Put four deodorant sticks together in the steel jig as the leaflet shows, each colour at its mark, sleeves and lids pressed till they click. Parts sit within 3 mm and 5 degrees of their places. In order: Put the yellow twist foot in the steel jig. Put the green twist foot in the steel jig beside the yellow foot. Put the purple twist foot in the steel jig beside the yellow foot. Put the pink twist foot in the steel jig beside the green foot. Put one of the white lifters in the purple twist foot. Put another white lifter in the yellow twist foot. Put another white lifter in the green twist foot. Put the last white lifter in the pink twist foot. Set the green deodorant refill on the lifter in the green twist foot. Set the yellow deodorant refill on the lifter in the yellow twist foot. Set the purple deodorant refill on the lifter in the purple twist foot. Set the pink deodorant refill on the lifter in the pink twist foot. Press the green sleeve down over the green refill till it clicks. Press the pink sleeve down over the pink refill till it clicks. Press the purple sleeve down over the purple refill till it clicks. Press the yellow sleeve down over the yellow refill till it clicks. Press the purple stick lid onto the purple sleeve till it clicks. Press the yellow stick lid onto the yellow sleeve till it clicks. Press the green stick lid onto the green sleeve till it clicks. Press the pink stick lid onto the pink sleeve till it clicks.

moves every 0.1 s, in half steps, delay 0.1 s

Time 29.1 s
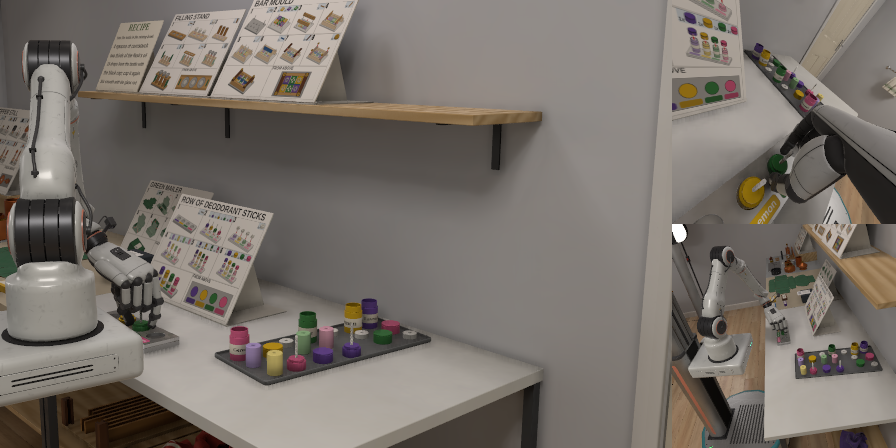C511 R386642710508599509592496461025t521535676i521598678m510564589r486561579l469560572e364499649

R520424501500494500500m499501510r500497510l501497508
R534412504500492500500t500499500m499500509r500499506l501499504
R552414507500490500500m500499507r500500505l502497505
R567422510498484500500m500498505r500500503l501499504
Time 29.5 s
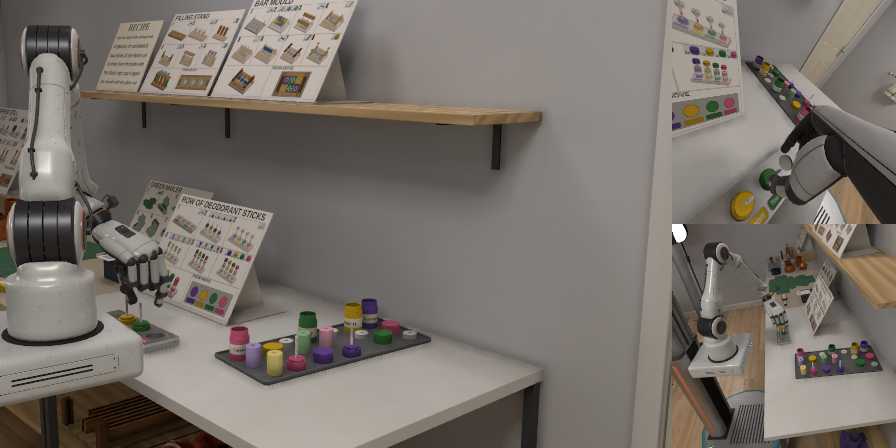C511 R390628711507599510594497465029t521532676i521602679m509563599r486558589l469556579e367492640

R579432514500480500500m500500503r500500503l500500505
R587438515500478498500r500500503l500500502
R589442513500476498500m500501502r500499502l500501502
R589442515502476498500r500499502
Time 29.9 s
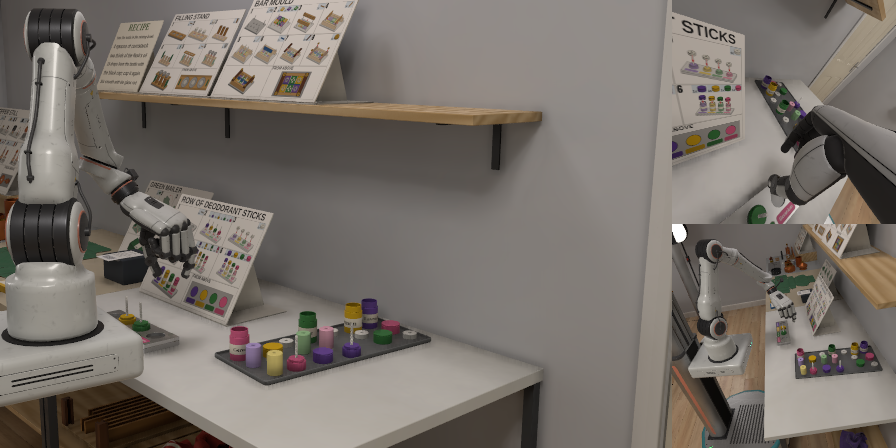C511 R406612714505599510598498479028t521532676i521602679m509562604r486558592l469555584e374486628

R589444515502474498500
R589442515500474498500
R589442515502474498500
R589442515502472496500
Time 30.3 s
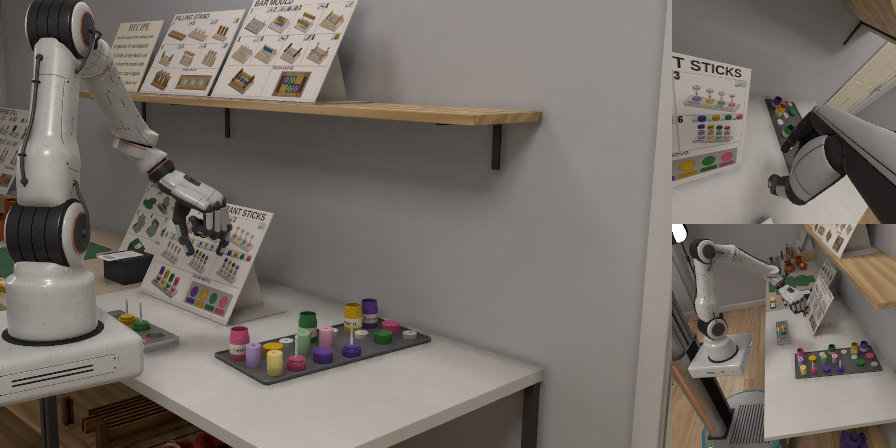C511 R426600717502599511600498499029t521532676i521602679m509562605r486557594l469556585e379483618

R591442513502472496500
R591444511502472498500
R593450509502470498500
R597454507502470498500
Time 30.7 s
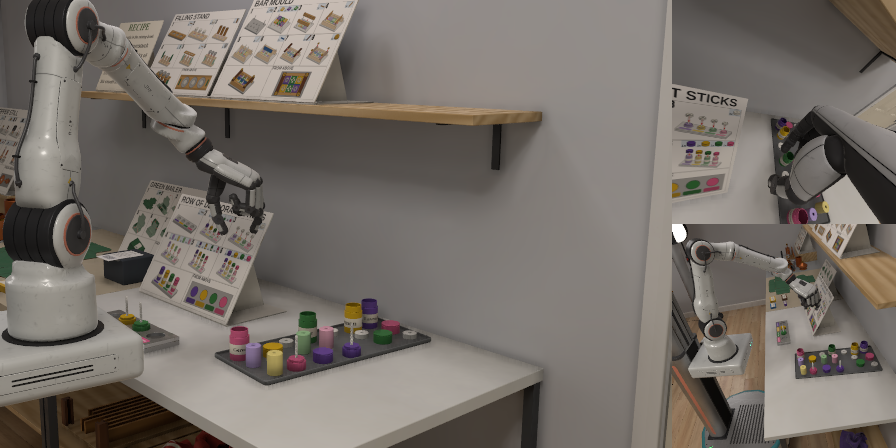C511 R445588720500599511598497521029t521532676i521602679m509562605r486557594l469556585e382482613

R596462501502470498500
R596470495502470498500
R589484485504472498500
R581498479504476498500
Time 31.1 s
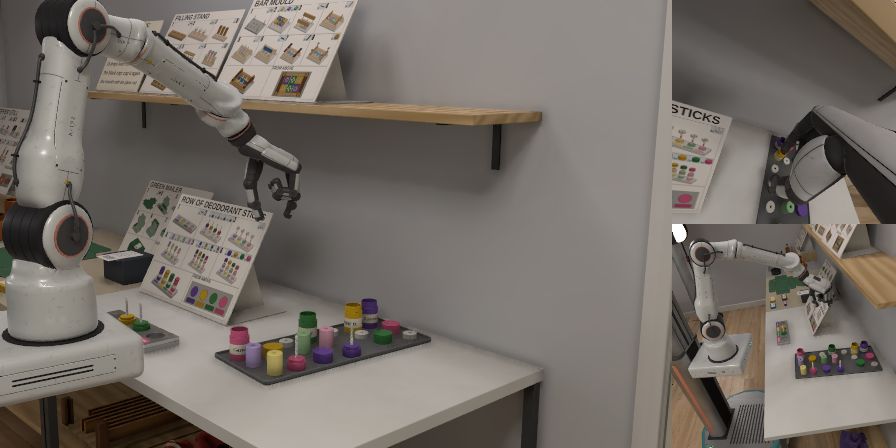C511 R466579721498599511590497543029t521532676i521602679m509562605r486557594l469556585e387482613

R577508476502476498500
R570520470502478498500
R566532462502478498500
R562542454502480500500
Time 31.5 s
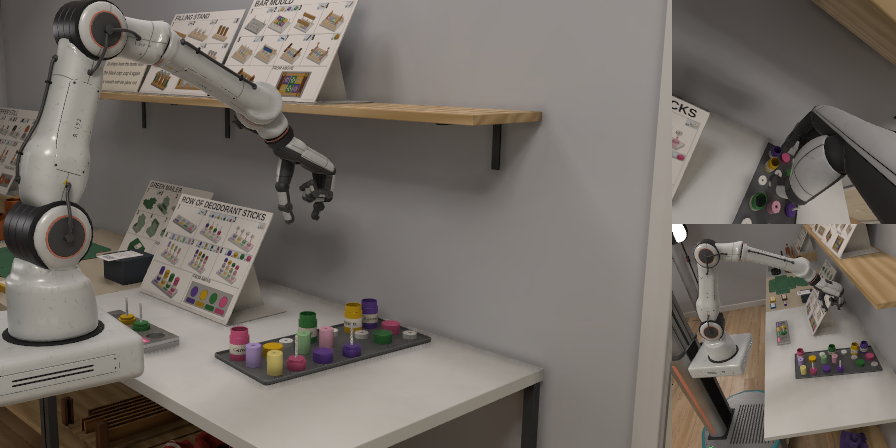C511 R482581716497599510580497559029t521532676i521602679m509562605r486557594l469556585e394484615

R553552451502480500500
R545562447502482500500
R543572442502482500500
R539576440502482498500
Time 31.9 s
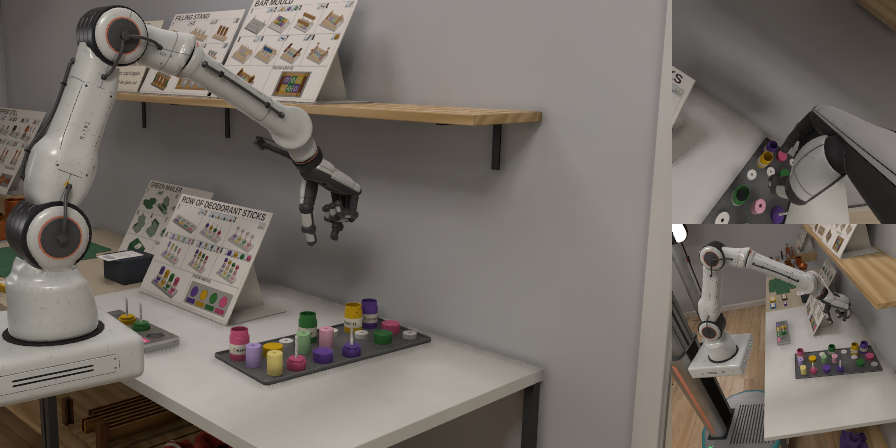C511 R494592706495599509570497571029t521532676i521602679m509562605r486557594l469556585e403487616

R537576440502482498500
R537578438500482500500
R537576442500484500500
R533572446500486500500
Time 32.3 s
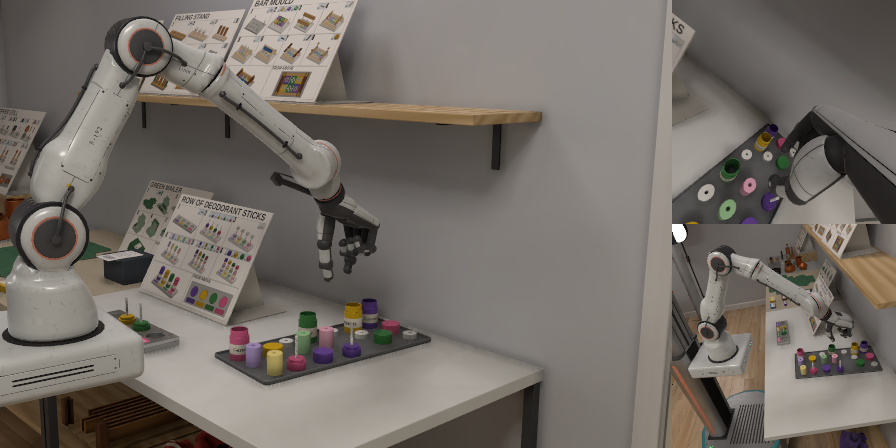C511 R503610692494599509559496581029t521532676i521602679m509562605r486557594l469556585e415492616

R527564454500488498500
R520554465502490498500
R511536479
R503520490500498500500
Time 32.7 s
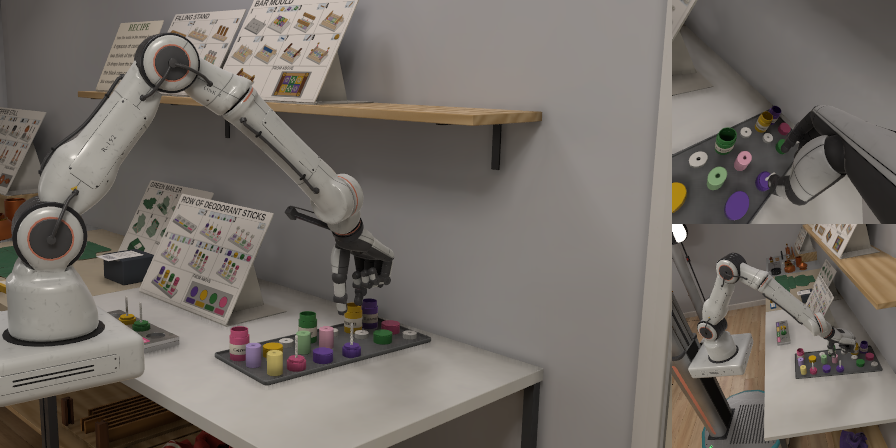C511 R509624683494599509551496586029t521532676i521602679m509562605r486557594l469556585e426498616

R500508496
hold
hold
hold
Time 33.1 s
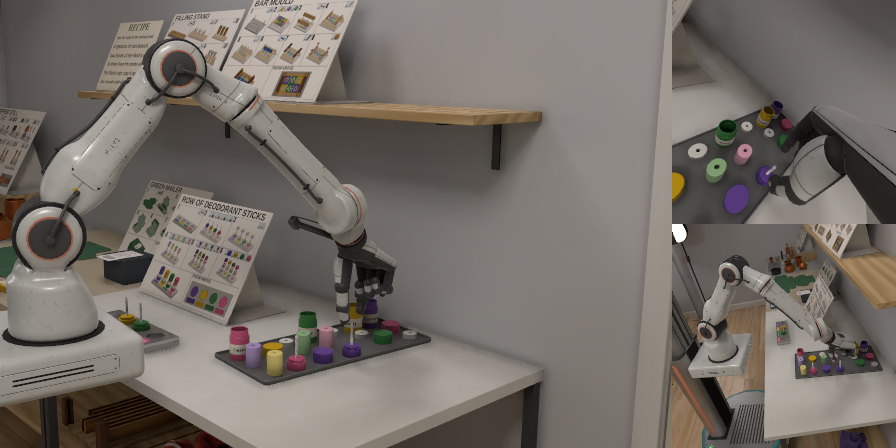C511 R510627681493599508550496587029t521532676i521602679m509562605r486557594l469556585e428500616

hold
hold
hold
R496496500
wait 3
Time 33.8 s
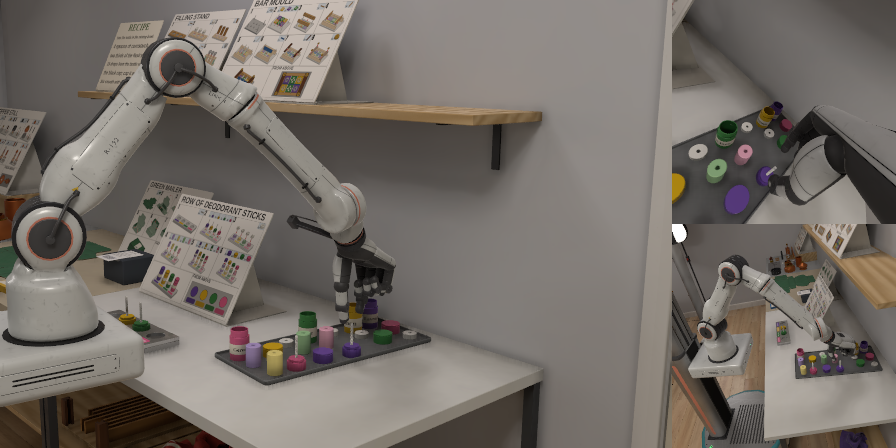C511 R510627682494599508550496586029t521532676i521602679m509562605r486557594l469556585e428499616

R498518498
R498538498500502498500
R498554498
R498560498
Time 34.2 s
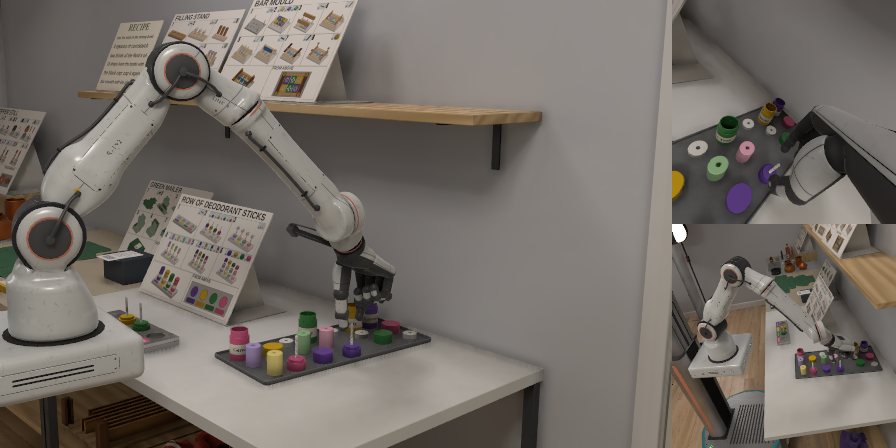C511 R510633682494599508551496586029t521532676i521602679m509562605r486557594l469556585e429501617

R500556498
R500544498
R500530498
R498518498
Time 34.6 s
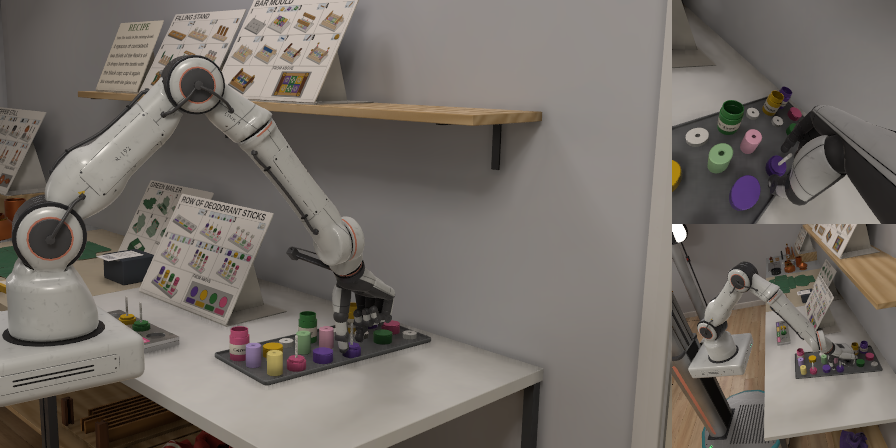C511 R510644681494599508551496586029t521532676i521602679m509562605r486557594l469556585e435507619

hold
hold
hold
Rt500505500i500493499
hold
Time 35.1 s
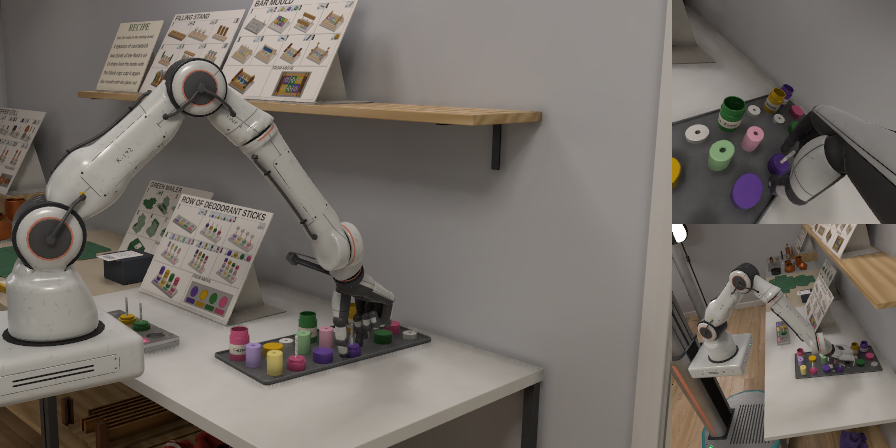C511 R510646681494600508551496586029t521532676i521602679m509562605r486557594l469556585e436508620

Ri500494500
Rt500504500i500496500
Rt500499500i500499500
Rt500504499i500496499m500500499r500500499l501500499
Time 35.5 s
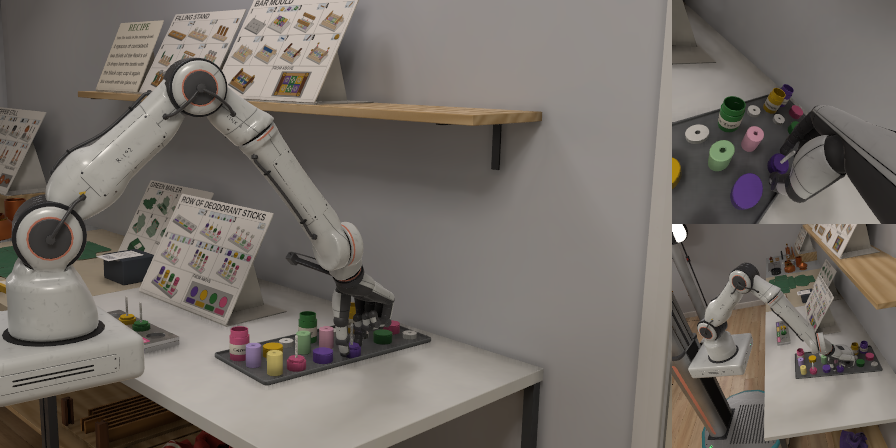C511 R510646681494600508551496586021t521537677i521596678m509562605r486557594l469556585e436508620

Rt500508498i501491498m500499495r500500496l501500496
Rt501512497i501489497
R496484500m500500495r500500496l501501496
R492460502t501512497i501489497m500500495r500500496l501501496
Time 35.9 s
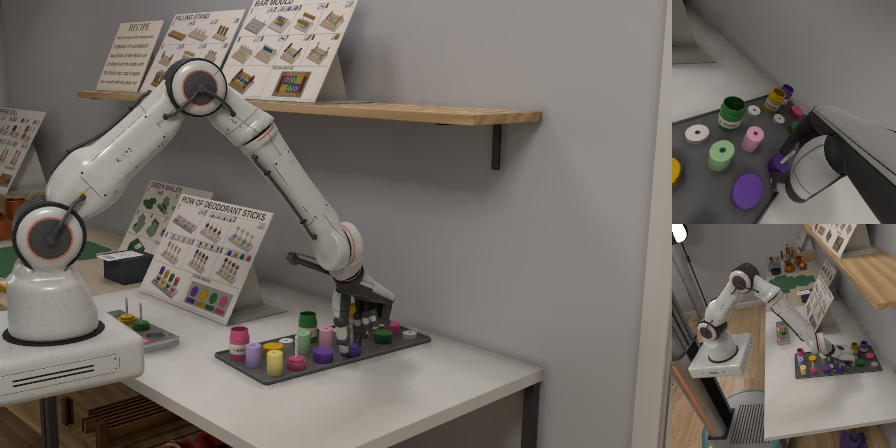C511 R510646681494600508551496586019t521538676i522594678m509561601r486557590l470556581e436508620

R478436507t501512498r500500496
R455422513m500500496r500501496l500501497
R435422522m500500496r500501496l500501497
R421432526
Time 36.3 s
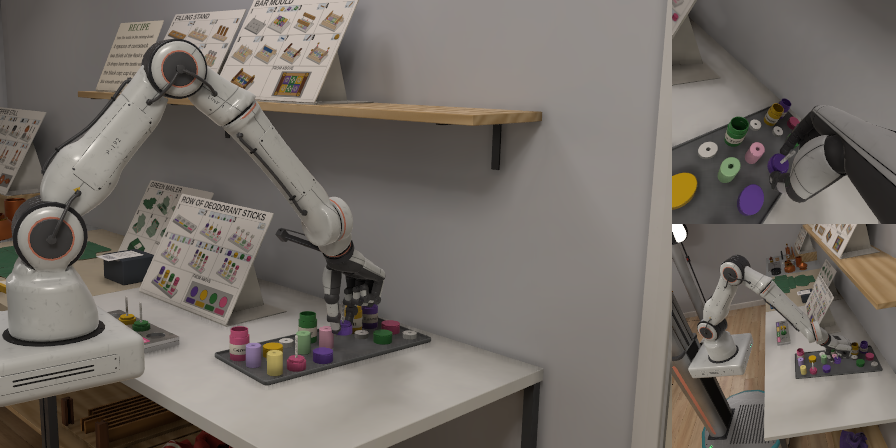C511 R503631684495599509551495586018t521538676i521594678m509562596r486557586l470557577e428500618

R413444529m500500496r499501496l500501497
R406446531
R406446531m500501497r499501497l500501497
R408448531m500502498r500502498
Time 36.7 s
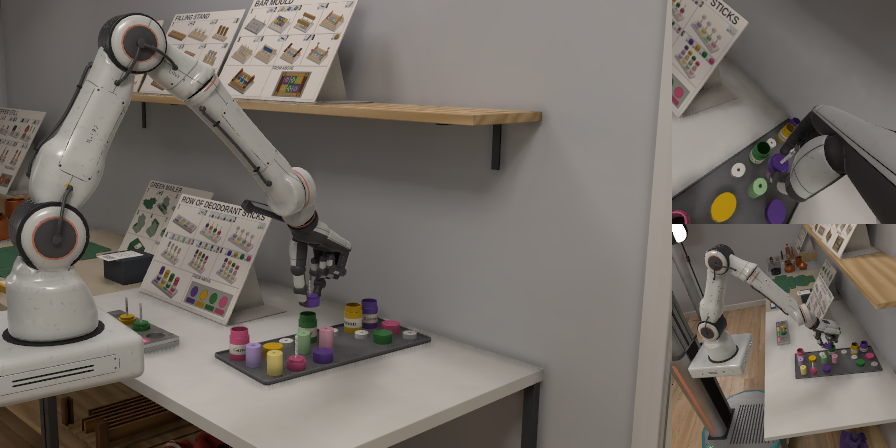C511 R484619691495600509551495586018t521538676i521594678m509562591r486558581l469559574e410489616

R408450531
R405448529
R407448529m500501499r499502499
R410448531
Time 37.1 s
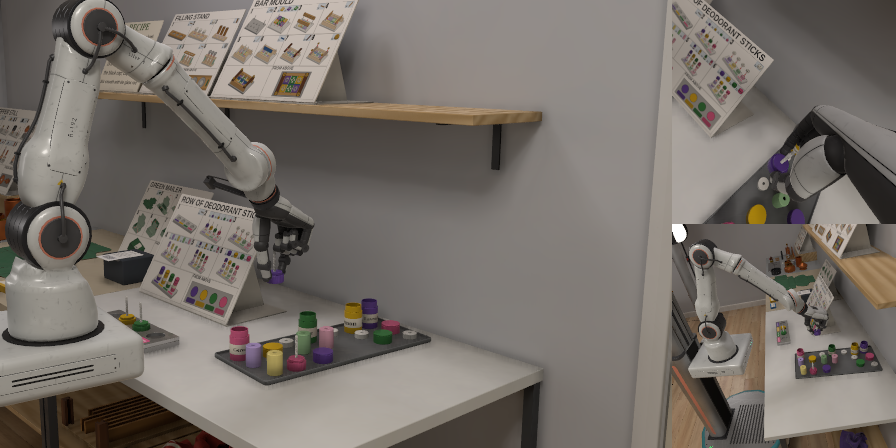C511 R464607698495600509551495586019t521538676i521594678m509563590r486560580l469559572e393483610

R408448531
R408450531
R406452531500498504500
R404456531
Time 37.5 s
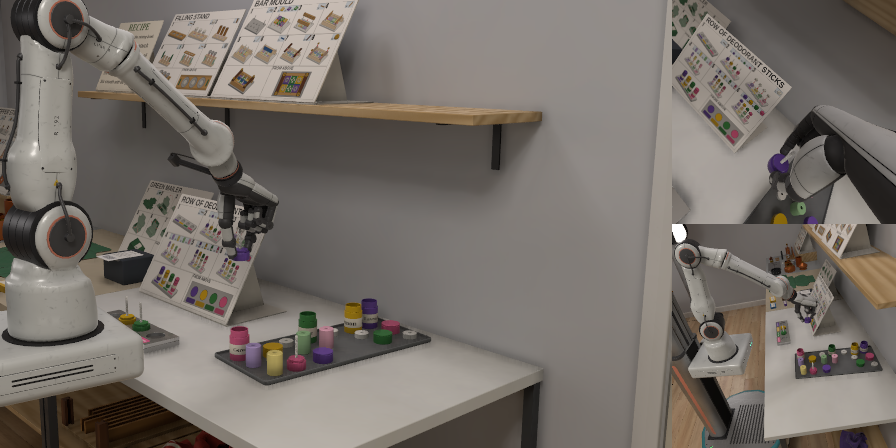C511 R440595706495599509551495586020t521538676i521594678m509564589r485561579l469559572e378480599

R404464531
R400474534
R396484536
R398496536
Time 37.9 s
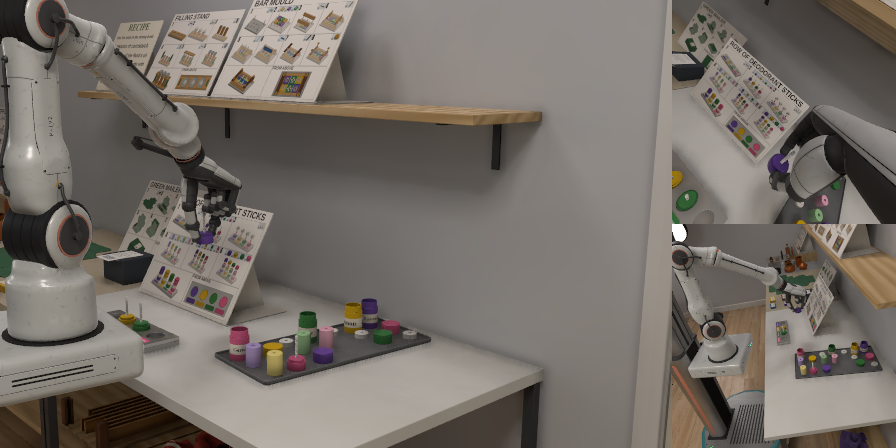C511 R421590713494599509550495586020t521538676i521594678m509564589r485561579l469559572e375480593

R398510536
R400526534
R408544531
R415560529
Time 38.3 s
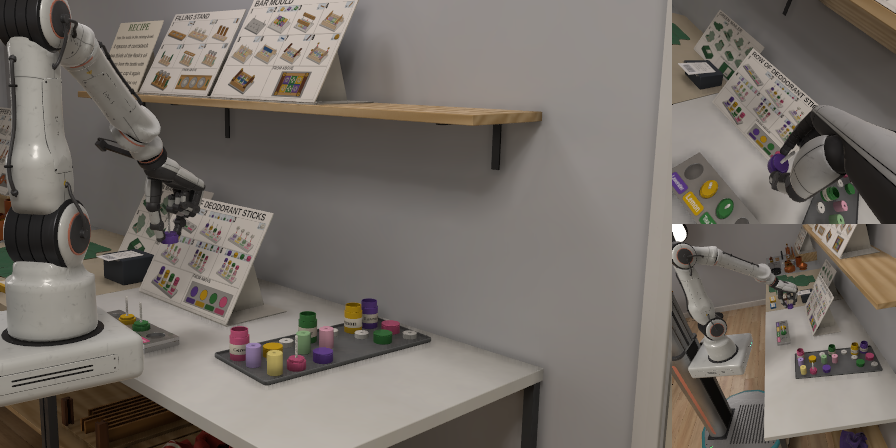C511 R400593721494599509550496586020t521538676i521594678m509564589r485561579l469559572e376480595

R427566524
R435572520
R441576517
R441582519
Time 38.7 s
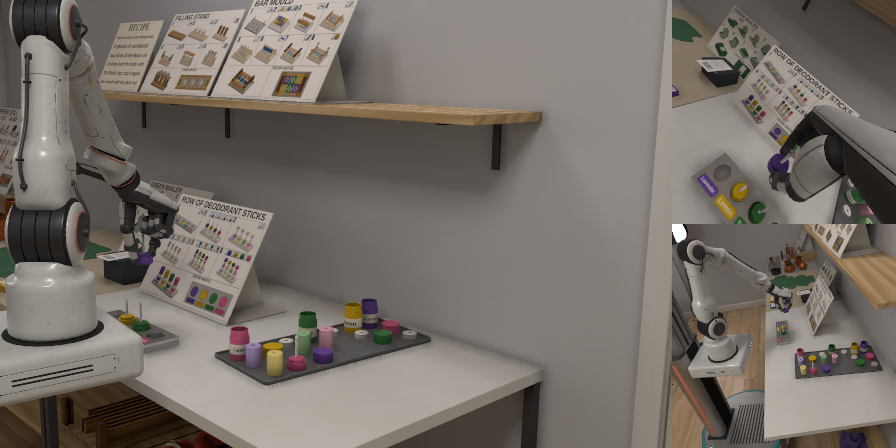C511 R384608727494599508550496586020t521538676i521594678m509564589r485561579l469559572e376481608

R443582519
R443584519
R445580517
R453574515
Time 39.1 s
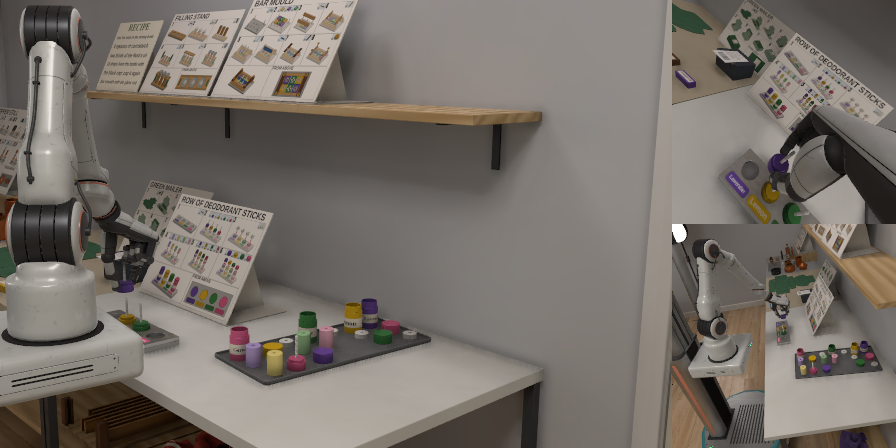C511 R371627731493599508550497587020t521538676i521594678m509564589r485561579l469559572e373485626

R465562512
R480542507
R492524500
R500510498
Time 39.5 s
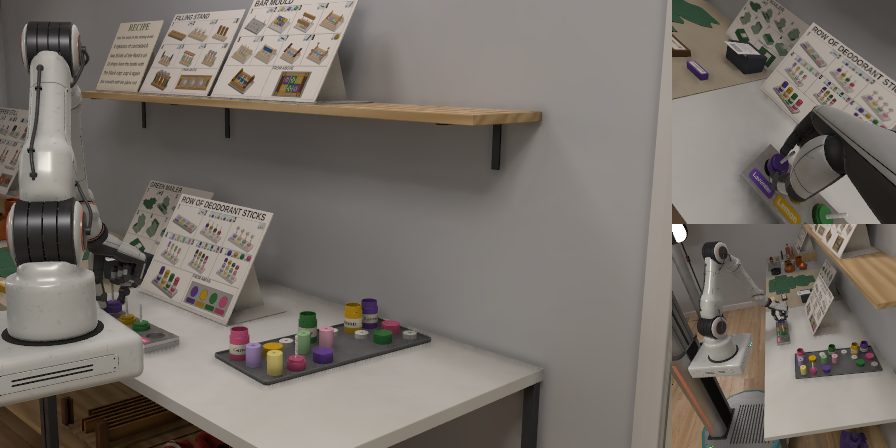C511 R363639734493599508550497587020t521538676i521594678m509564589r485561579l469559572e368492639

hold
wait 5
R502500498
R504500498
hold
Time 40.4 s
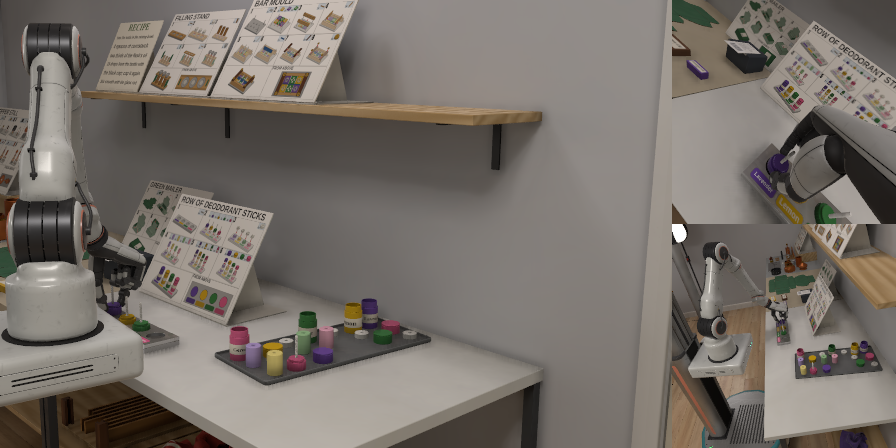C511 R363640734493599509550496586020t521538676i521594678m509564589r485561579l469559572e367492640

hold
R500498498500500498500
R498498502495500490500
R494498504491500482500
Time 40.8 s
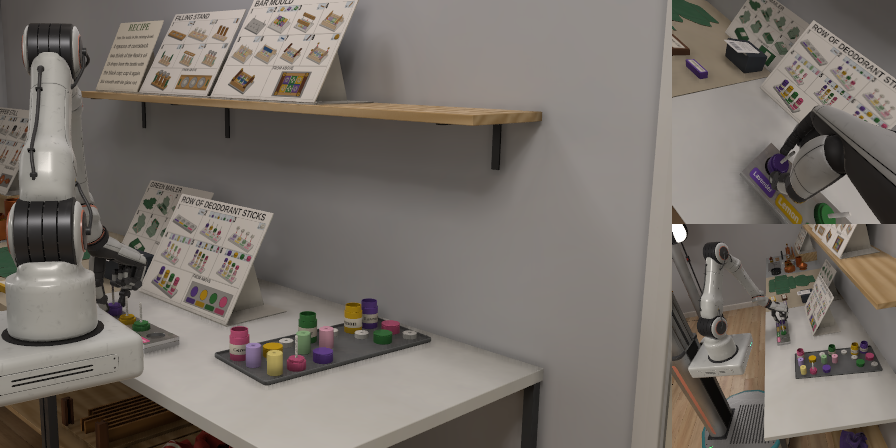C511 R364640734493599508550496586020t521538676i521594678m509564589r485561579l469559572e367492641

R492502504489500481500
R494504502491500482500
R496506500493498490500
R498504500
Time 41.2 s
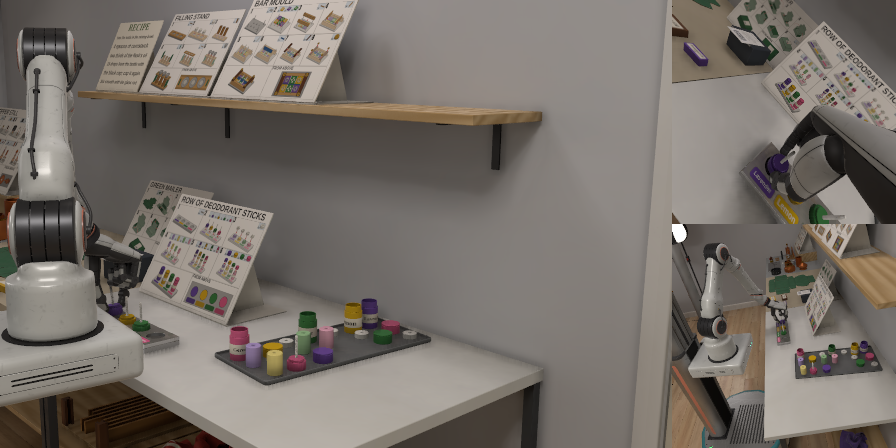C511 R363641735506600501550496587020t521538676i521594678m509564589r485561579l469559572e364495643

R498502500502500502500
R498500500504500504500
R502502498506500508500
R506502496509500514500
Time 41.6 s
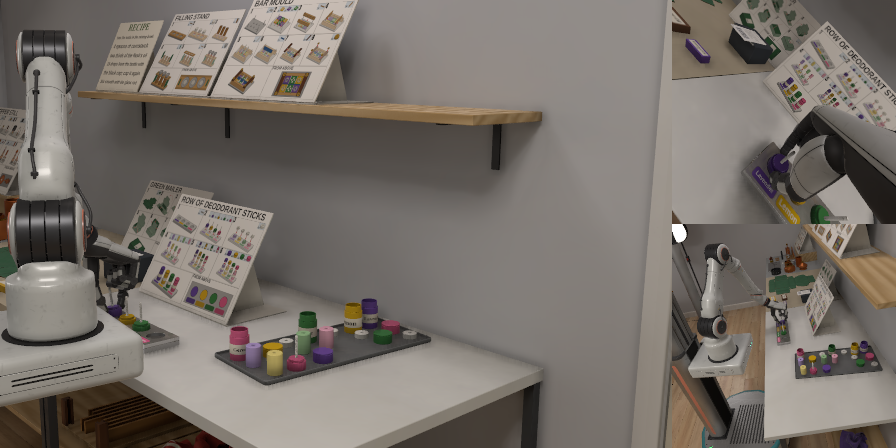C511 R363642735506600501549496587020t521538676i521594678m509564589r485561579l469559572e363495644

R510502493509500518500
R512502493509500518500
hold
R502502496
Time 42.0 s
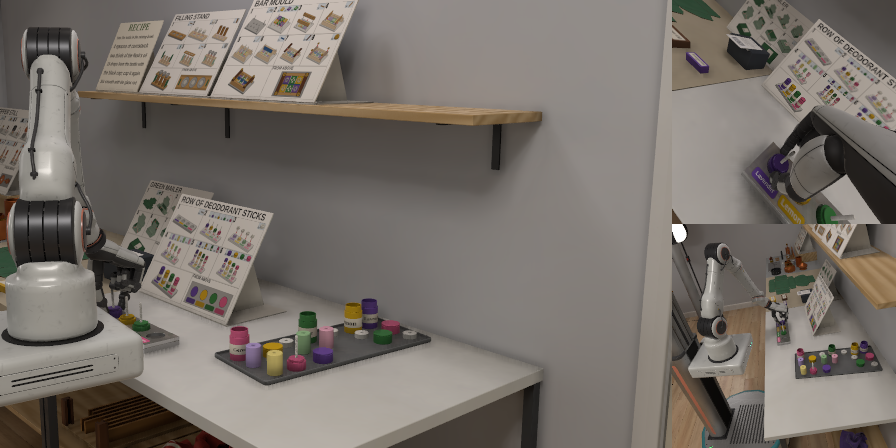C511 R364642735495600508550496587020t521538676i521594678m509564589r485561579l469559572e367494643

hold
hold
Rt500509498i501491498
Rt500503499i500497499
Rt500499500i500501500
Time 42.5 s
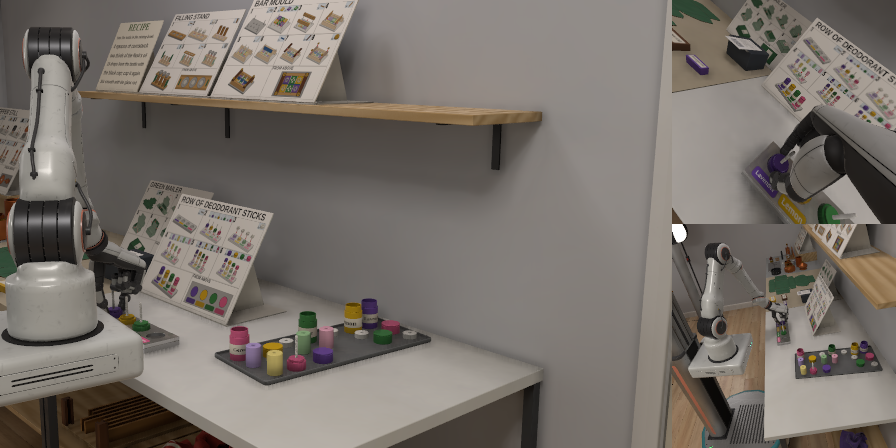C511 R364643734494599508550496587020t521538676i521594678m509564589r485561579l469559572e367494643

Rt500499500i500501500
Rt500498500i500502500
R502492498t500498500i500502500
R512472495t500496500i500504500
